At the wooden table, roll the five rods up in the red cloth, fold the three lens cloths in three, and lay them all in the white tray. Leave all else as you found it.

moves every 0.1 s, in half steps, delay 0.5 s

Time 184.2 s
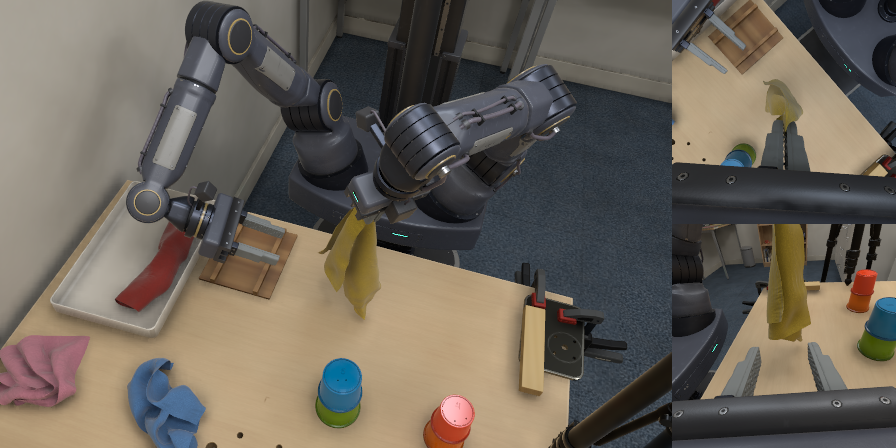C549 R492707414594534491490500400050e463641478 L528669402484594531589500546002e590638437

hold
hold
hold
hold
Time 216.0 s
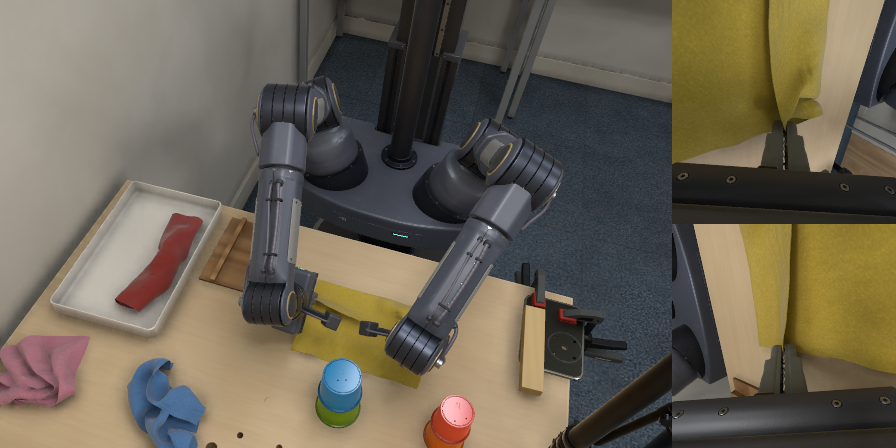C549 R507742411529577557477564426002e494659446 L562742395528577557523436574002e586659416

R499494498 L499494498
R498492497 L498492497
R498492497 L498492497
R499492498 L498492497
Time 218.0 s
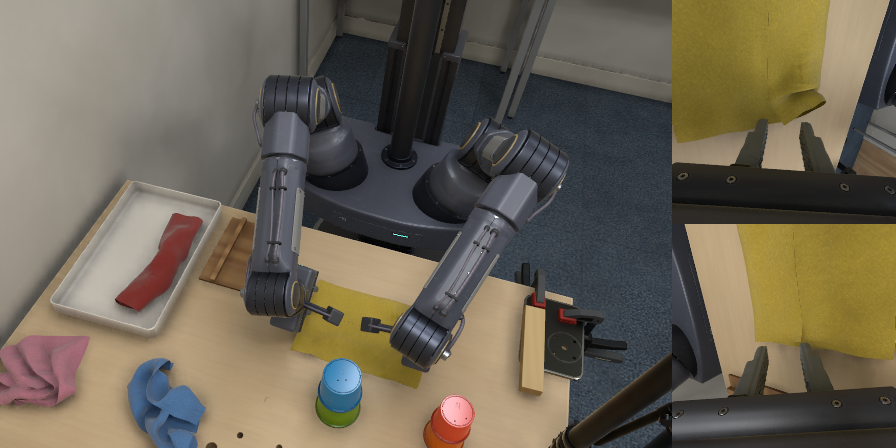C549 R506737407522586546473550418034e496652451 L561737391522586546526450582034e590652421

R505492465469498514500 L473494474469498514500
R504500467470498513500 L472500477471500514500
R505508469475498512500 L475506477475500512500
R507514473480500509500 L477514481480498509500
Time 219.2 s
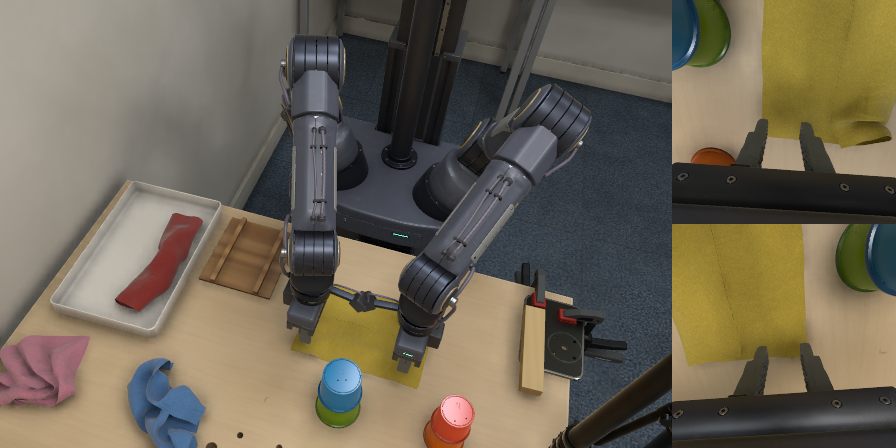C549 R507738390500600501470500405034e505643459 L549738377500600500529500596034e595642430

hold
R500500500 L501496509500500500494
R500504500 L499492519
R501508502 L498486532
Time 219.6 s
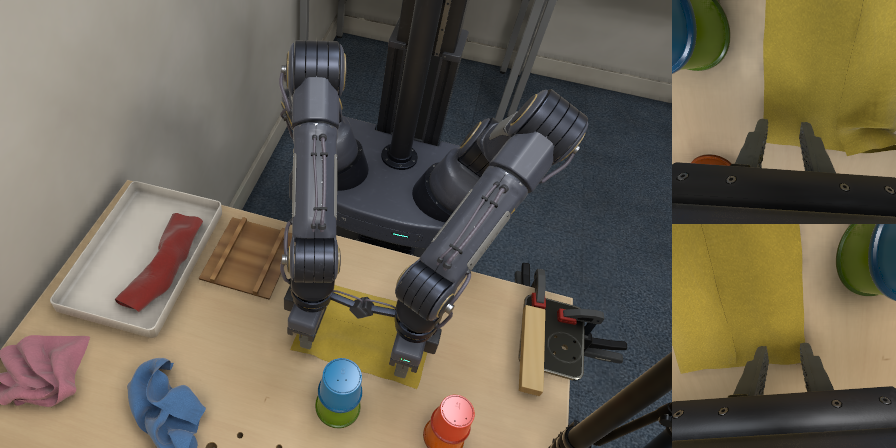C549 R507740389500600500470500405034e505644458 L549740377500600500529500596034e594643429

R499510503 L497480541
R499510503 L495476551500502500500
R498510501 L494474557500502500494
R500512500 L494478561
R500512500497500499500 L495484563500500500494
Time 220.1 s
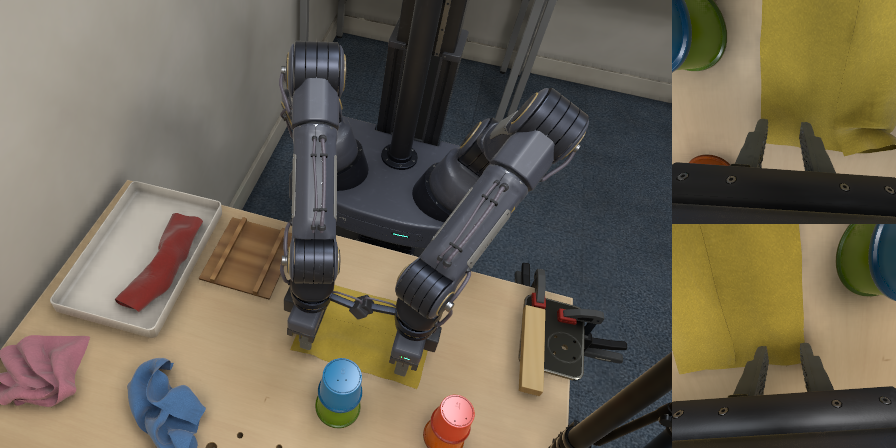C549 R507741389500600500470500405034e505644458 L549739379500600500529500596034e595642431

R501510502e510504497 L498496564
R499508503e509504495 L500506563500500500494
R501508502e504506495 L500516560
L501522553500500500497
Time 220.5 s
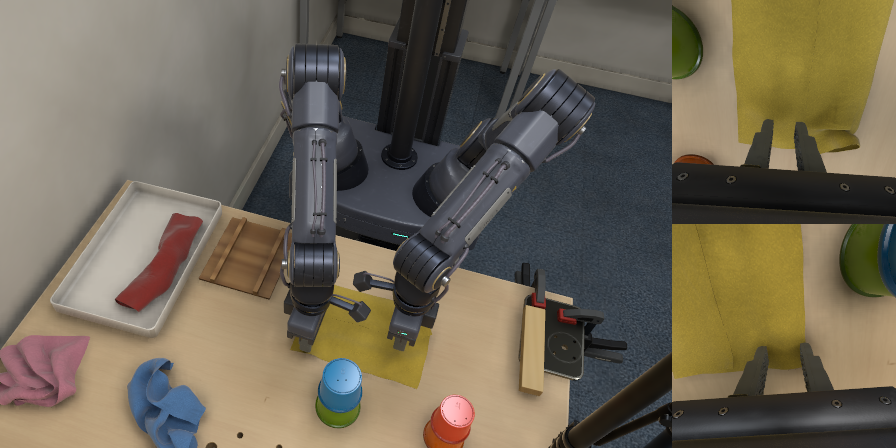C549 R507743389500600501470501405034e505645457 L548734390500600500530500595022e597636438

R499502503 L502530536
L504532514
L506528503
L504518500
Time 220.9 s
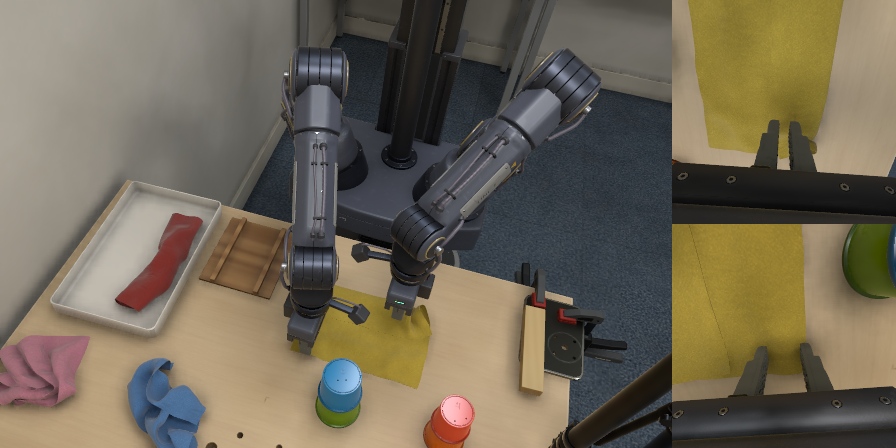C549 R507745389500600500470500405034e506646456 L547734402500600499530501595010e599633444

L501508502
hold
hold
L500498500
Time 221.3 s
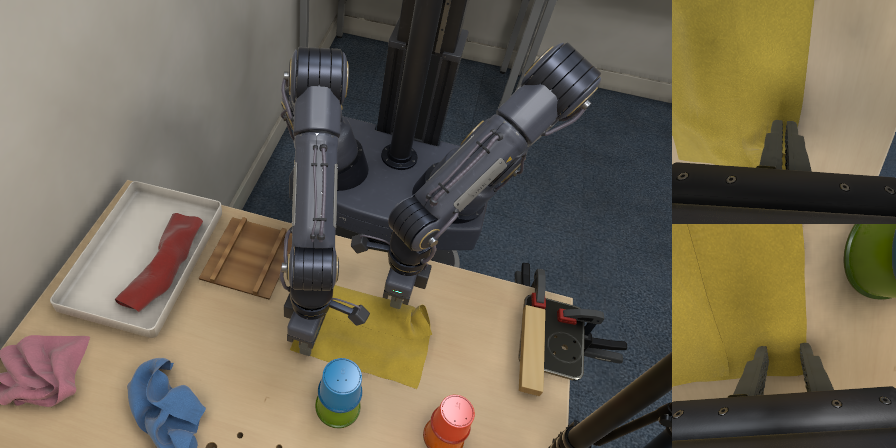C549 R507746389500600499470500405034e506646456 L548741408500600499530501595003e598633443

hold
L504500500
L506502499
L514502496
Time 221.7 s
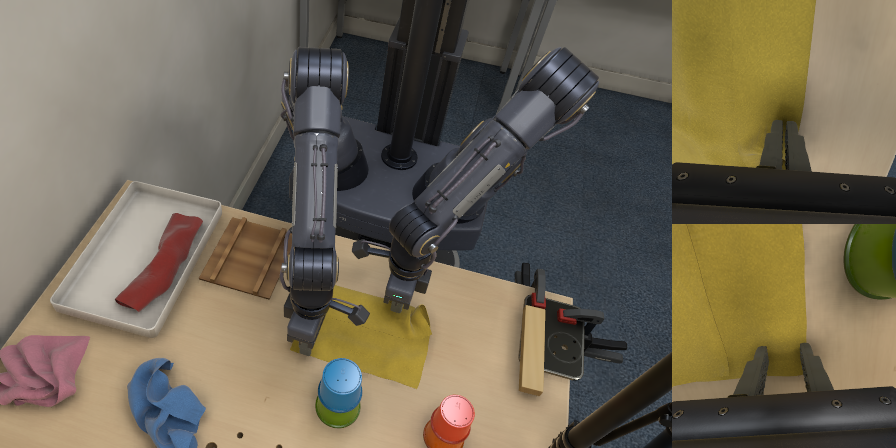C549 R507746389500600499470500405034e506646456 L548742408500600499530501595003e598634443

L520504495
L525504492
L527504491
L529504490
L530502492
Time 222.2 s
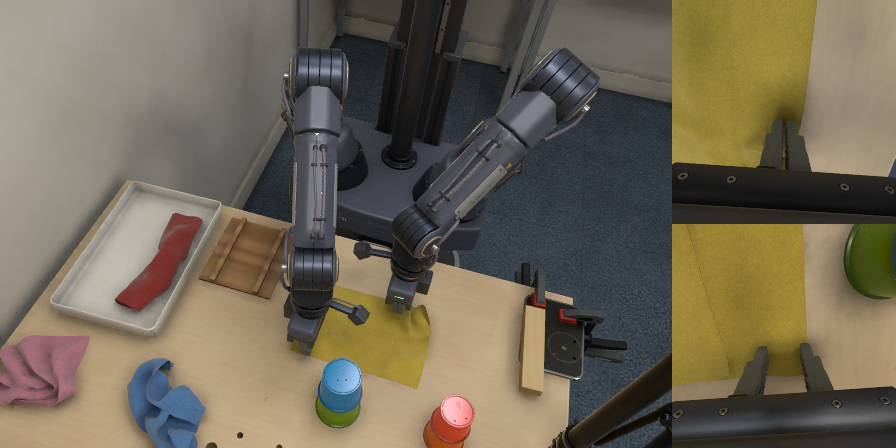C549 R507746389500600499470500405034e506646456 L550743408500600499530501595003e599634442

L530502492
L530500492
L530500492
L528500493
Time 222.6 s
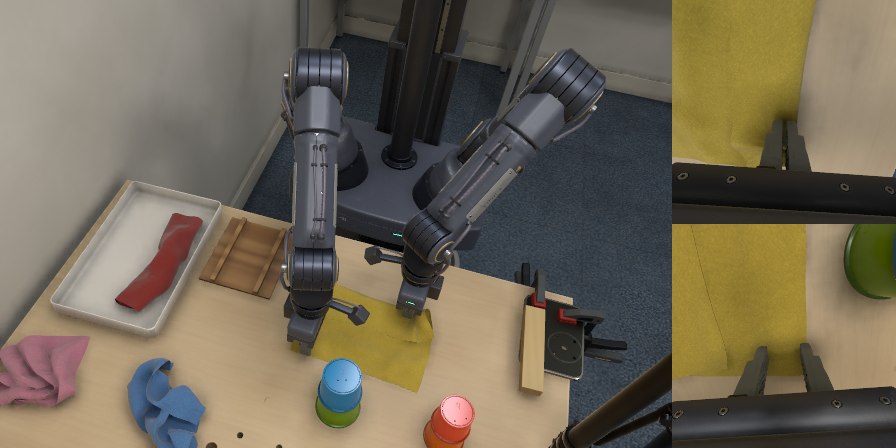C549 R507746389500600499470500405034e506646456 L556744405500600499530501595003e602634443

L525500495
L520500495
L514500496
L508500498
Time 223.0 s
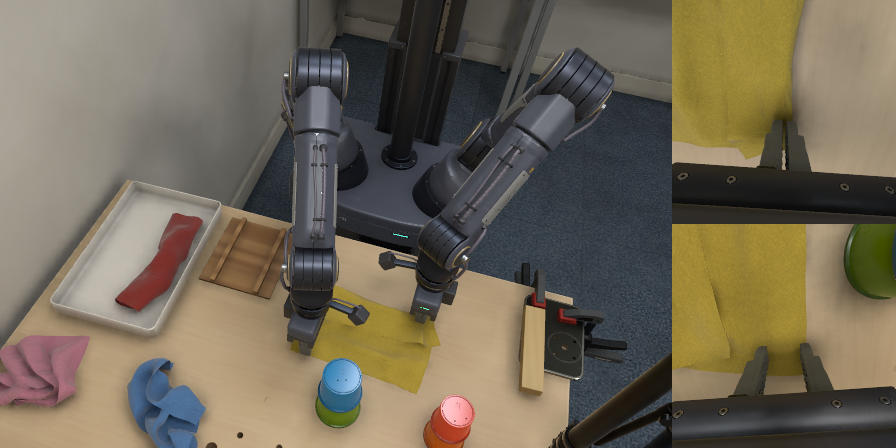C549 R507746389500600499470500405034e506646456 L562744403500600499530501595003e605634443

hold
L501498502
hold
hold
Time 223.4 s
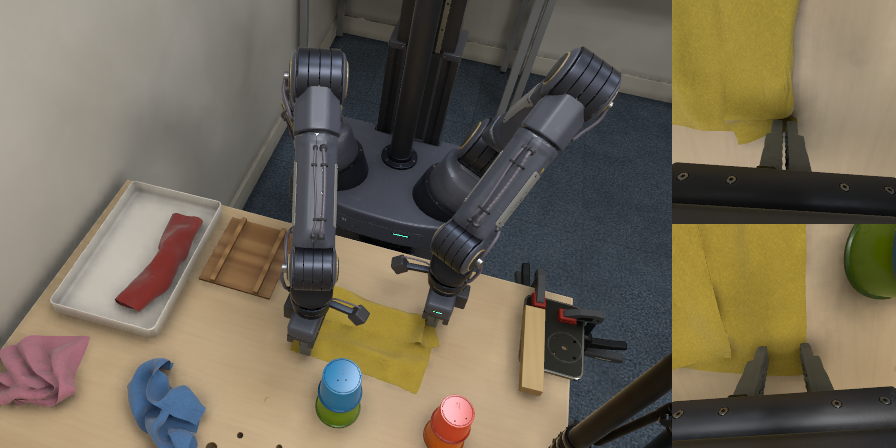C549 R507746389500600499470500405034e506646456 L566745402500600499530501595003e607634444

hold
L501492502500502500531
L503484501
L503472498500500500500
L502464496
L494462485
L483466471
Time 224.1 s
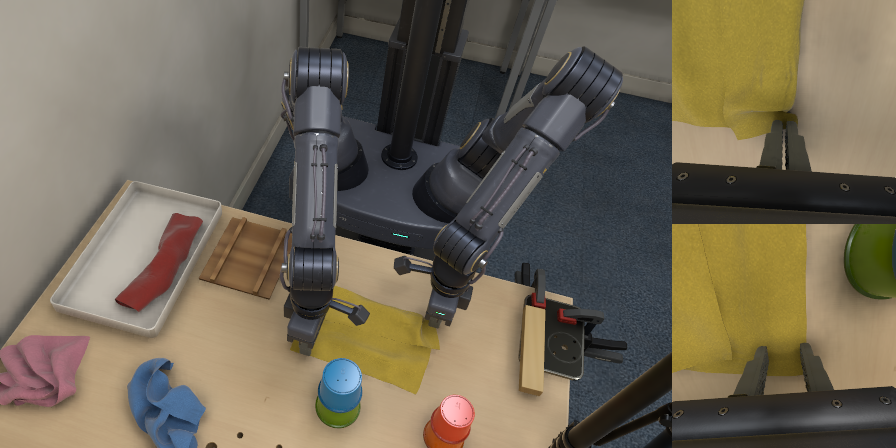C549 R507746389500600499470500405034e506646456 L567745402500600499530501595003e608633444

L472478461
L465488456
L462496455
L460496452
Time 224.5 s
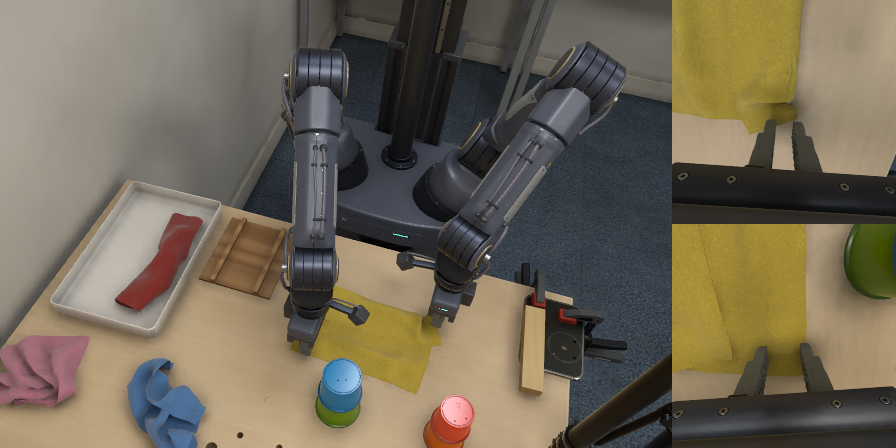C549 R507746389500600499470500405034e506646456 L567738400500600499530501595034e610632447

L461496453e461518465
L462498455
L464506458
L471516462
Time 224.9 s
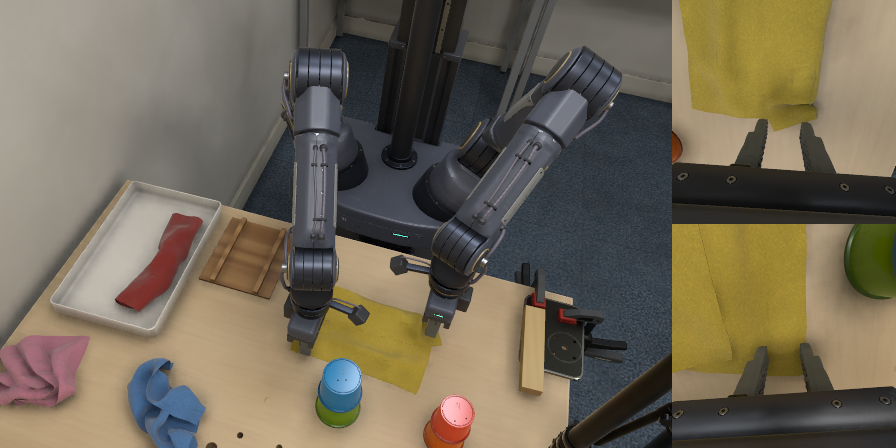C549 R507746389500600499470500405034e506646456 L561735392500600500530500595034e605635441

L477524469
L487526482
L495522491
L497514495
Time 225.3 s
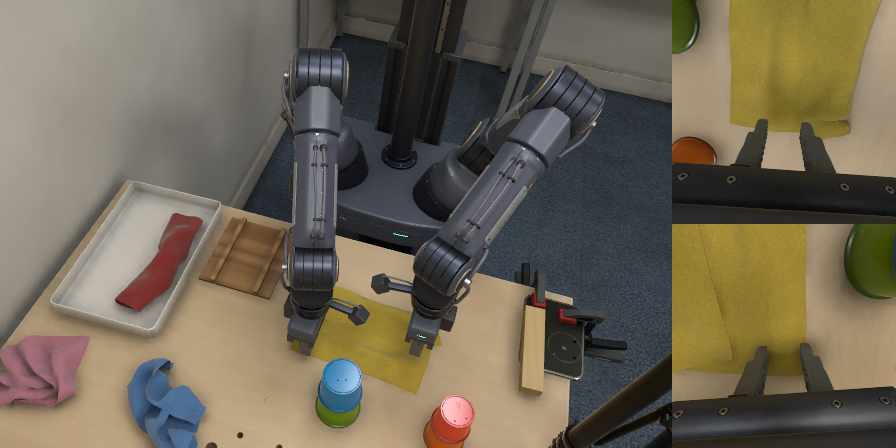C549 R507746389500600499470500405034e506646456 L554735382500600500530500595034e598639434

hold
hold
hold
hold
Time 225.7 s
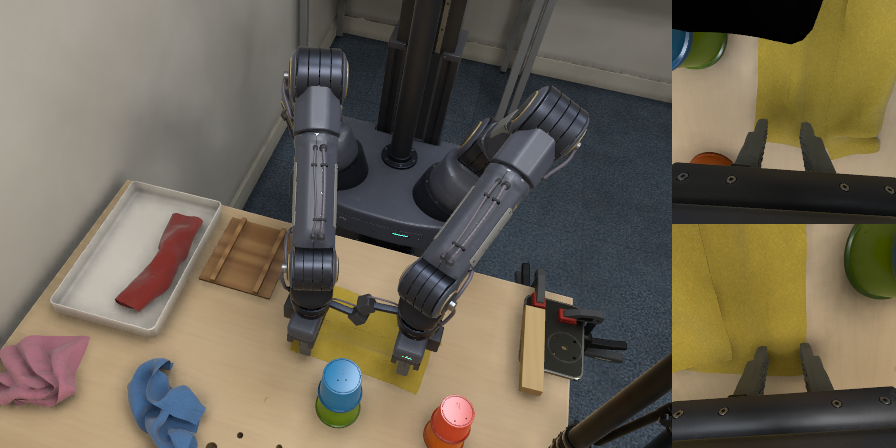C549 R507746389500600500470500405034e506646456 L549740377500600500531500595034e594643429

R501496502 L498500501
R502488503 L498504501
R507478508 L500508500
R511472515 L500510500
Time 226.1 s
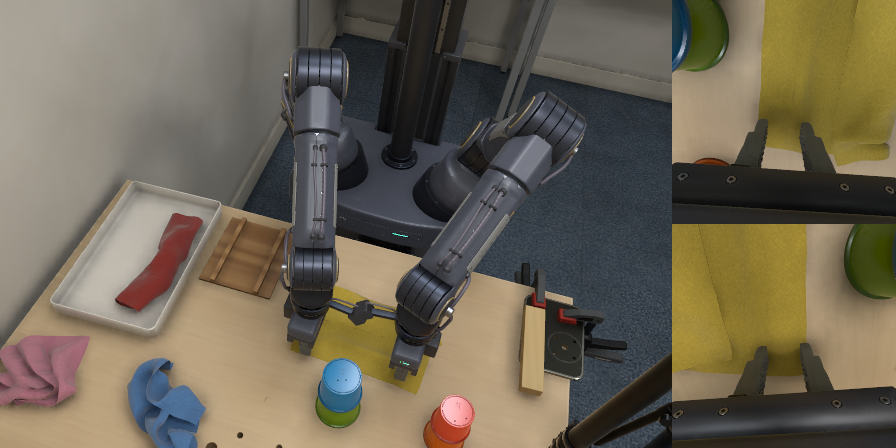C549 R507746389500600499470500405034e506646456 L549741376500600500530500595034e593644428

R515478526 L500510500
R518488538 L499510498
R520496546 L499510498
R520498546 L499510498
R521498548 L500508500500498500500
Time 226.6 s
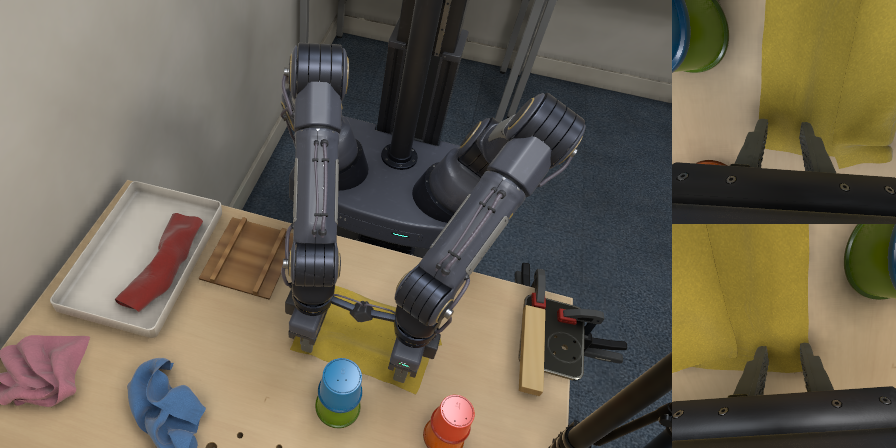C549 R509742391500600499470499405034e506644459 L549743376500600500530500595034e593644428

R523498547 L498504501
R522500545
R519506540
R513516530
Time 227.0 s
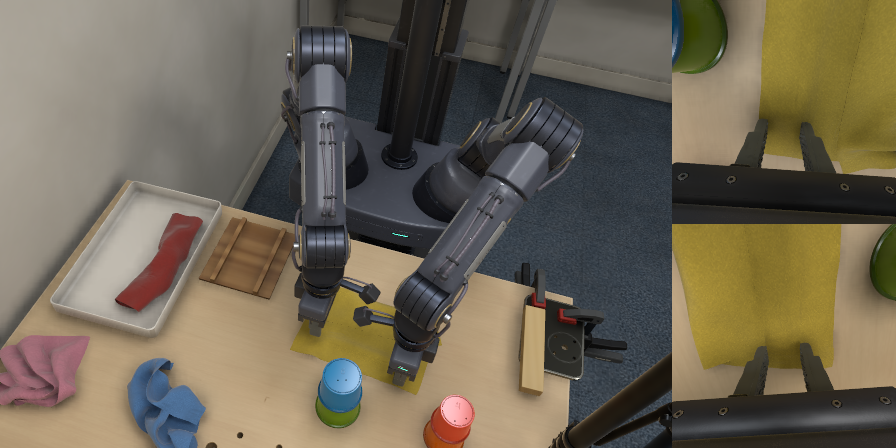C549 R512741399500600499470499405034e507639465 L549745375500600500530500595034e592646426

R507522517
R501520506
R499514503501502502500
R499508503
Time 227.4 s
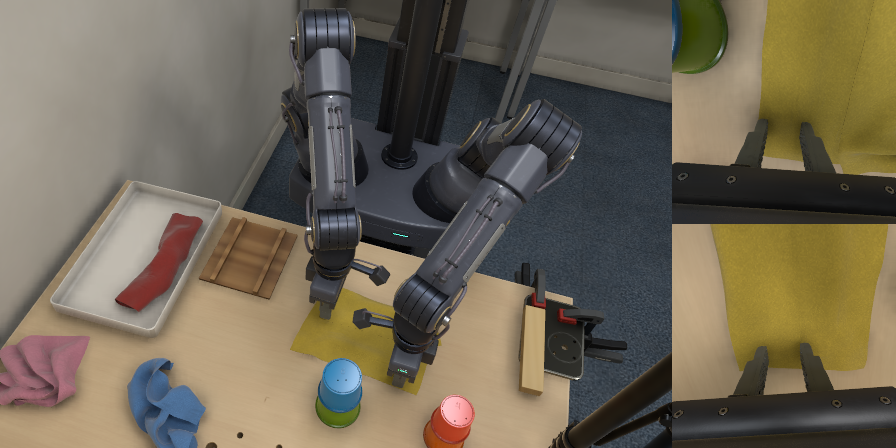C549 R516741408500600499470499405034e508635470 L549746375500600500529500596034e592646426

R501502502500500500500 L501500502
hold
hold
hold
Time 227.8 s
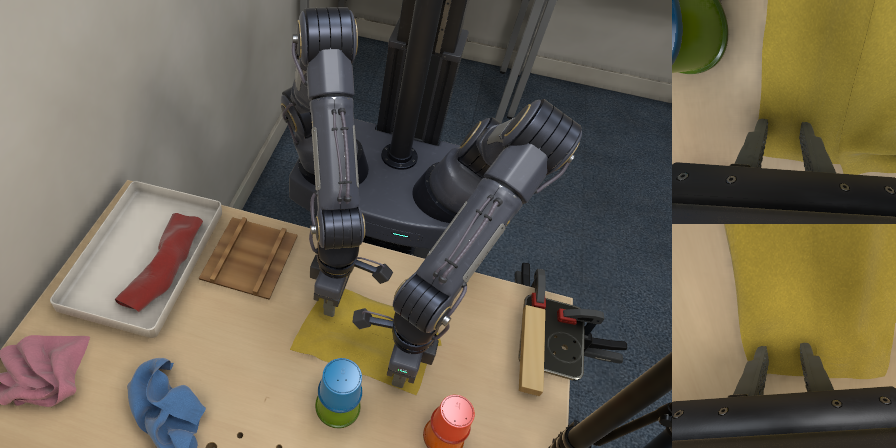C549 R517746410500600500470500405034e509636469 L549746375500600500530500596034e592646426

R495502503
R493502504
R489502504
R489502504
R487502505
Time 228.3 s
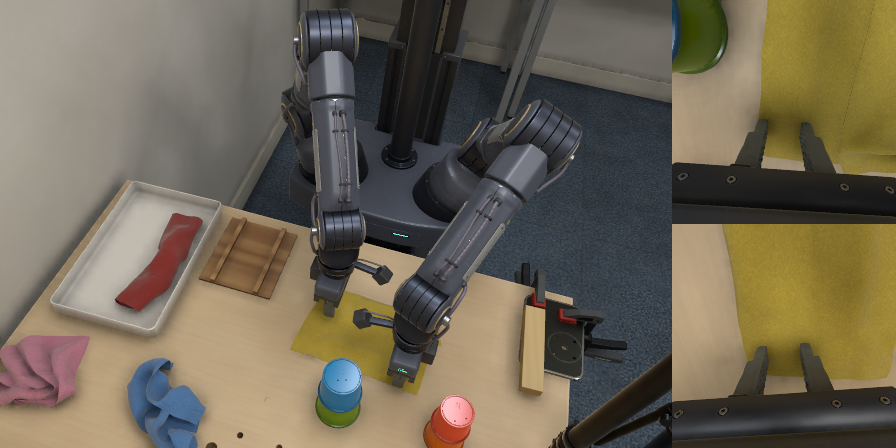C549 R517746410500600500470500405034e509636469 L549746375500600500530500596034e592646426

R489502504
R489502504
R490502506
R491502505
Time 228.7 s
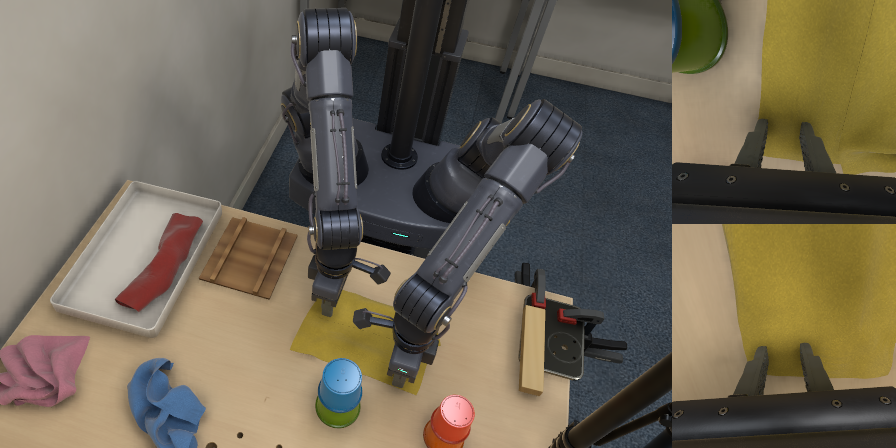C549 R516746410500600500470500405034e508636469 L549746375500600500530500596034e592646426

hold
hold
R498496504e508502502
R497490502
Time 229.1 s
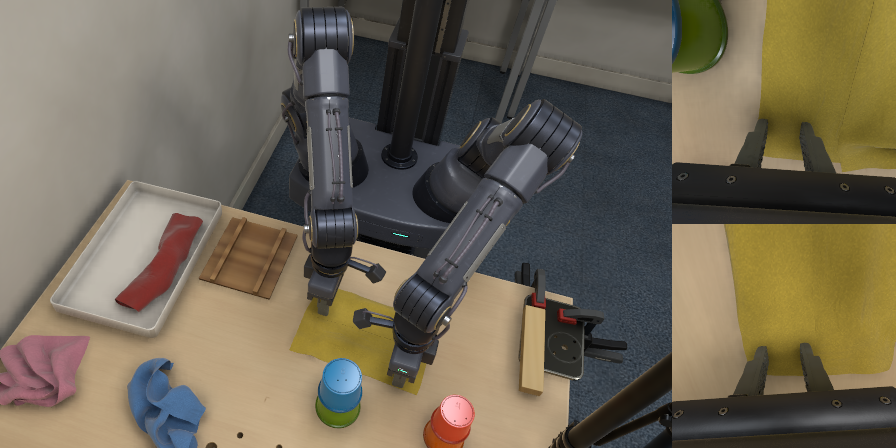C549 R514746411500600500470500405034e507635470 L549746375500600500530500596034e592646426

R498478497
R495472487
R489480474
R487490461
R485498455
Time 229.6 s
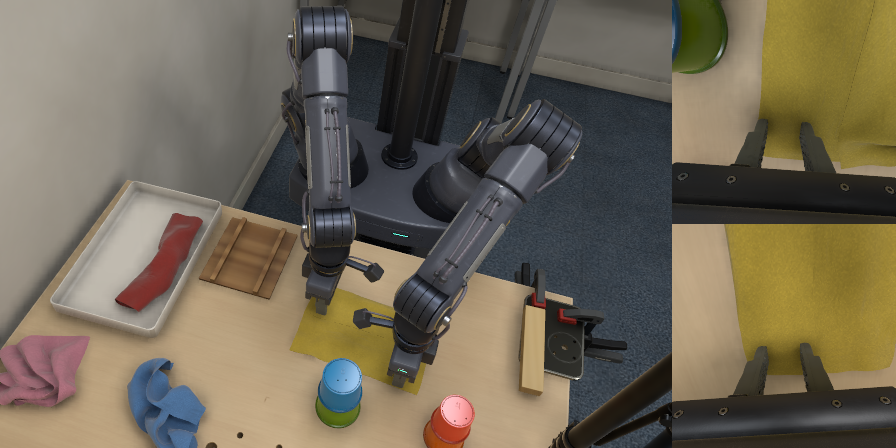C549 R513745411500600500470500405034e507635470 L549746375500600500530500596034e592646426

R484498454
R487500454
R487500454
R487502454500500500500
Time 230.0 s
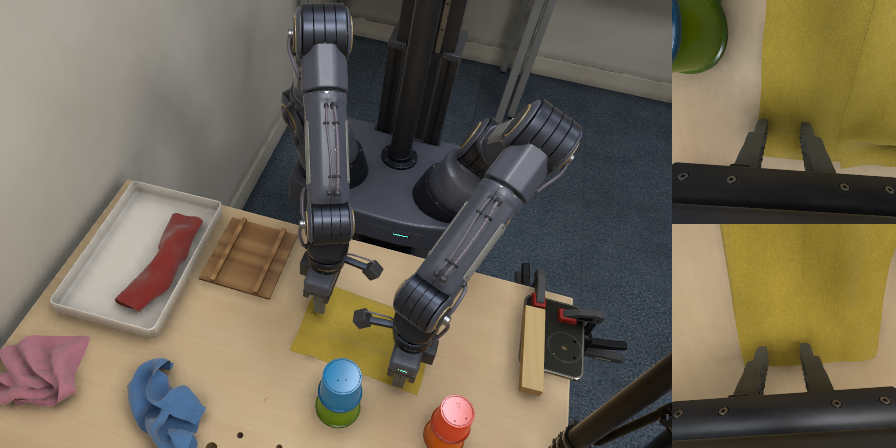C549 R512741406500600500470500405034e506636469 L549746375500600500530500596034e592646426

R486506460
R491516473
R495524487
R499522498
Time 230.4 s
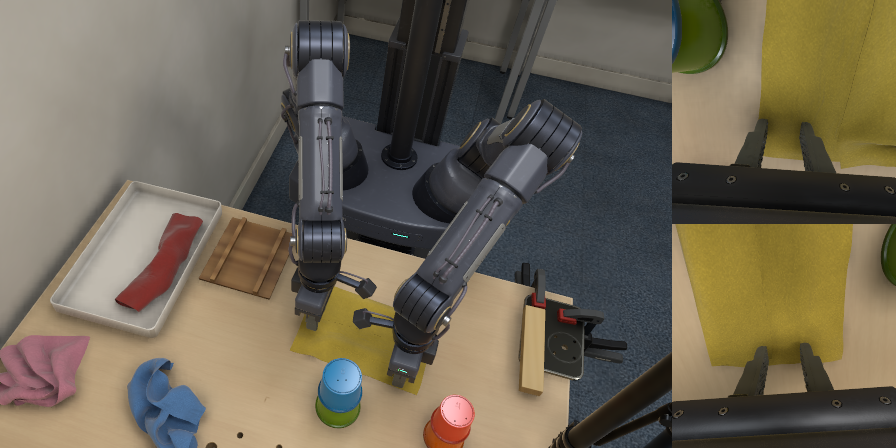C549 R509741397500600500470500405034e506641462 L549746375500600500530500596034e592646426

R498514501
R501506502
hold
hold
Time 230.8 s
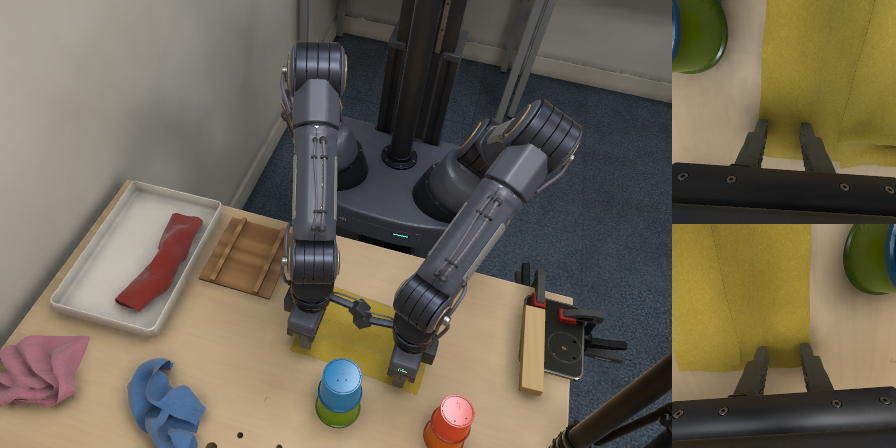C549 R507744390500600501470500405034e505645457 L549746375500600500530500596034e592646426

hold
L499504503
R501506502
hold
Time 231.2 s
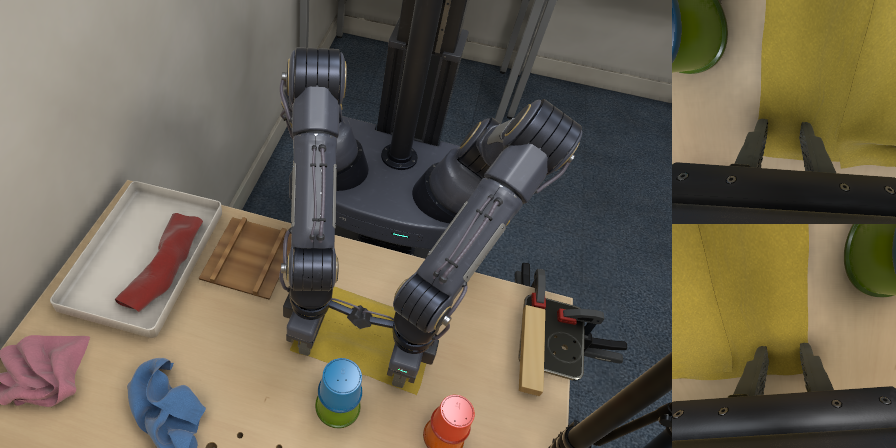C549 R507746389500600500470500405034e505646456 L549746375500600500530500596034e592646426

hold
L501506502
hold
R501504502
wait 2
R501504502500500500495 L499504503500500500495
R500506504
R501506506 L500504504
R501504506502500499495 L501504506
R502504508 L501506506500500500495
R501506506500500500495 L501504506
R501506506 L501504506500500500495
R501506506501500502495 L501504506
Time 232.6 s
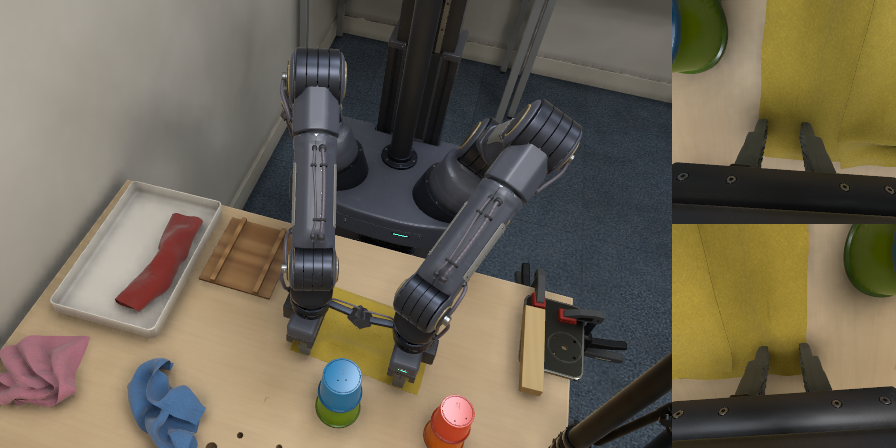C549 R507746389500600500470500405029e505646456 L549746375500600500530500596034e592646426

R502504508 L501504506500500500495
R502504508502500499495 L501506506
R500506507 L501506506502500499495
R500506507502500499497
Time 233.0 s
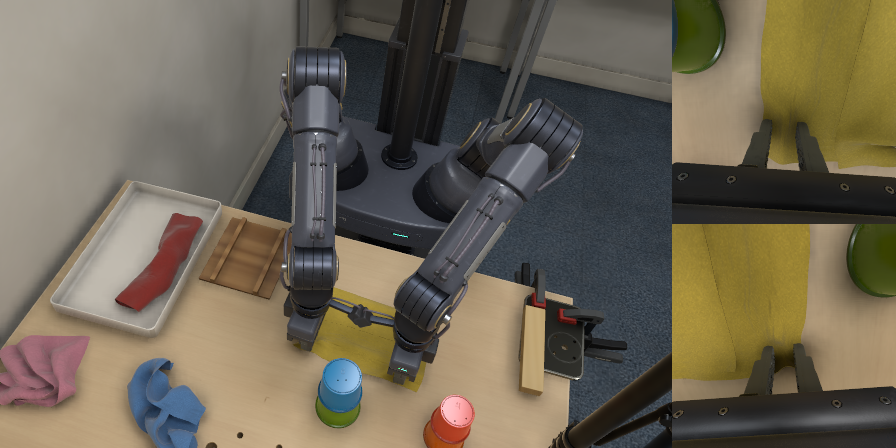C549 R507746390500600500470500405020e505645457 L549746376500600499530501596021e592646427

L501504506500500500497
R501506509501500502497 L502506508
L502506508500502500497
hold
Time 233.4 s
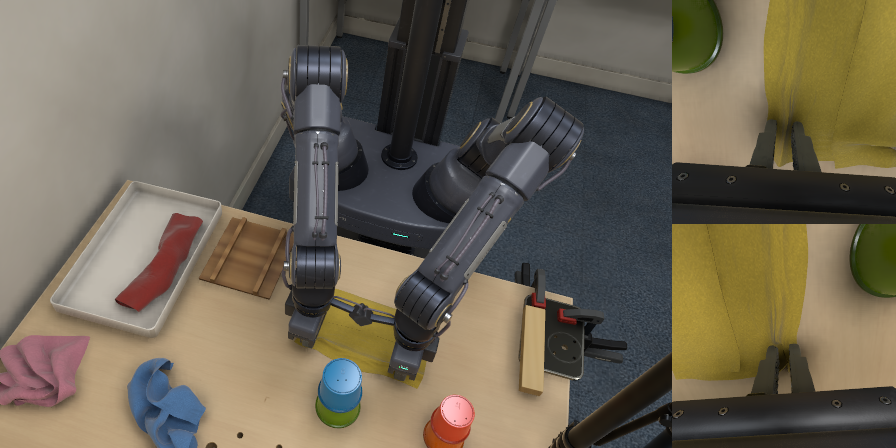C549 R507746390500600500470500405011e505645457 L549746376500600499529501596012e593645427

L502506503502500499500
hold
hold
R500504504 L502504503
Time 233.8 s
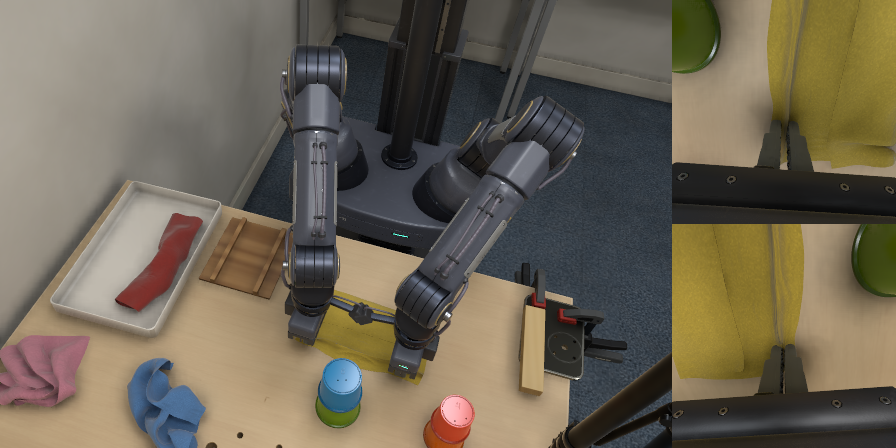C549 R507746391499600500470500405002e505645457 L549746377500600499529501596002e593645427

R501502506 L502502503
R501496506498500501500 L501498506498500501500
R500492507496498500500 L502492508494500501500
R500484507488498503500 L503486510488500503500
